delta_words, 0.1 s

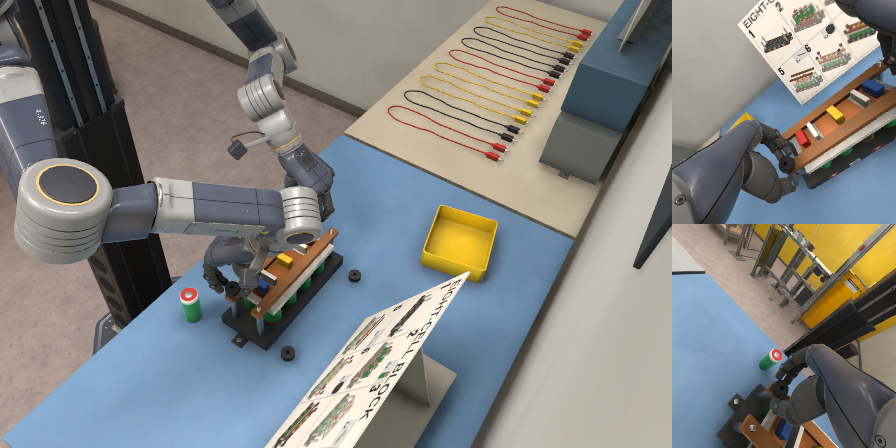R -138 776 568, 0 100 0, -94 0 35, 26, tips 15 26 125, 24 67 126, 6 67 126, -10 42 56, -22 41 51. L -17 776 750, 0 100 0, -82 0 58, 28, tips 15 -24 124, 24 -67 126, 6 -67 126, -10 -43 56, -22 -42 51. Base. Camera 889, 4 73 68, 100 -5 0

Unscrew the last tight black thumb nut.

R near 1 cw 26 open 6t500498500i500503500m500503500r500499504l500499504 L right 2 up 1 away 1 cw 26 open 4t500500500i499497500m500497499r500501504l500501504 B500500500
